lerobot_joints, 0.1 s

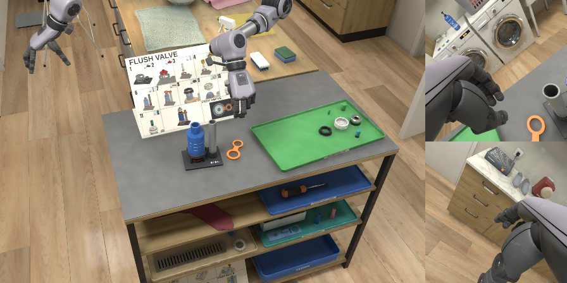R joints 44 -7 53 154 67 -143, 704 -141 1159, 0 0 -100, 87 -50 0, 96, tips 15 -12 123, 26 105 124, 5 106 125, -16 106 122, -40 102 103. L joints -12 8 100 -25 -71 65, 379 401 1054, -1 0 -100, -54 -84 1, 15, tips 15 -31 124, 22 -62 125, 5 -62 125, -11 -40 66, -27 -37 60. Torso joints 772. Base. Camera 1226 1050 1916, -55 -48 -68, -66 75 0
{"right_j1.pos": 43.8, "right_j2.pos": -6.6, "right_j3.pos": 53.1, "right_j4.pos": 153.8, "right_j5.pos": 66.7, "right_j6.pos": -143.0, "right_grip.pos": 100, "right_thumb_x.pos": 15.0, "right_thumb_y.pos": -12.1, "right_thumb_z.pos": 123.1, "right_index_x.pos": 25.9, "right_index_y.pos": 105.4, "right_index_z.pos": 124.4, "right_middle_x.pos": 5.0, "right_middle_y.pos": 106.3, "right_middle_z.pos": 125.3, "right_ring_x.pos": -16.1, "right_ring_y.pos": 106.2, "right_ring_z.pos": 121.7, "right_little_x.pos": -39.7, "right_little_y.pos": 102.0, "right_little_z.pos": 103.2, "left_j1.pos": -11.6, "left_j2.pos": 8.4, "left_j3.pos": 100.0, "left_j4.pos": -24.5, "left_j5.pos": -70.7, "left_j6.pos": 64.6, "left_grip.pos": 16, "left_thumb_x.pos": 15.2, "left_thumb_y.pos": -31.4, "left_thumb_z.pos": 124.0, "left_index_x.pos": 21.8, "left_index_y.pos": -61.8, "left_index_z.pos": 125.2, "left_middle_x.pos": 5.0, "left_middle_y.pos": -61.9, "left_middle_z.pos": 125.3, "left_ring_x.pos": -11.3, "left_ring_y.pos": -40.1, "left_ring_z.pos": 66.4, "left_little_x.pos": -26.9, "left_little_y.pos": -37.0, "left_little_z.pos": 59.8, "t1.pos": 772.1, "forward.pos": 0.0, "left.pos": 0.0, "turn_left.pos": 0.0}

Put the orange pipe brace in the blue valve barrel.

{"right_j1.pos": 43.8, "right_j2.pos": -6.5, "right_j3.pos": 53.1, "right_j4.pos": 153.8, "right_j5.pos": 66.7, "right_j6.pos": -143.0, "right_grip.pos": 100, "right_thumb_x.pos": 15.0, "right_thumb_y.pos": -12.0, "right_thumb_z.pos": 123.1, "right_index_x.pos": 25.9, "right_index_y.pos": 105.4, "right_index_z.pos": 124.4, "right_middle_x.pos": 5.0, "right_middle_y.pos": 106.3, "right_middle_z.pos": 125.3, "right_ring_x.pos": -16.1, "right_ring_y.pos": 106.2, "right_ring_z.pos": 121.8, "right_little_x.pos": -39.7, "right_little_y.pos": 102.0, "right_little_z.pos": 103.2, "left_j1.pos": -11.6, "left_j2.pos": 8.2, "left_j3.pos": 99.7, "left_j4.pos": -24.9, "left_j5.pos": -70.6, "left_j6.pos": 65.2, "left_grip.pos": 17, "left_thumb_x.pos": 15.1, "left_thumb_y.pos": -30.8, "left_thumb_z.pos": 124.4, "left_index_x.pos": 21.8, "left_index_y.pos": -62.8, "left_index_z.pos": 125.2, "left_middle_x.pos": 5.0, "left_middle_y.pos": -62.9, "left_middle_z.pos": 125.3, "left_ring_x.pos": -11.3, "left_ring_y.pos": -39.3, "left_ring_z.pos": 65.9, "left_little_x.pos": -27.1, "left_little_y.pos": -36.9, "left_little_z.pos": 59.8, "t1.pos": 772.1, "forward.pos": -0.1, "left.pos": -0.1, "turn_left.pos": 0.0}
